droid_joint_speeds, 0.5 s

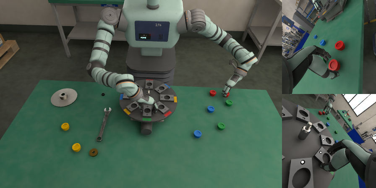R joints 62 22 -32 82 104 -102 -8, 521 1 98, 0 -1 -100, 0 100 -1, 35, tips 12 15 104, 17 62 105, 3 63 105. L joints -22 47 33 118 110 -90 -18, 296 442 32, 0 -1 -100, -77 64 0, 48, tips 13 -9 105, 18 -70 105, 4 -70 105. Torso joints 219. Base. Camera 1142 18 822, -71 -6 -70, -7 100 -1

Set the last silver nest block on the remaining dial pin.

[0.00, 0.00, 0.00, 0.00, 0.00, 0.00, 0.00, 0.42, 0.000, -0.027, 0.002, 0.000, 0.022, 0.002, 0.000, 0.017, 0.002, 0.01, -0.04, -0.04, -0.03, -0.04, 0.02, -0.05, 0.61, 0.001, -0.010, 0.000, 0.000, 0.013, 0.000, 0.000, 0.013, 0.000, 0.000, 0.000, 0.000, 0.000]
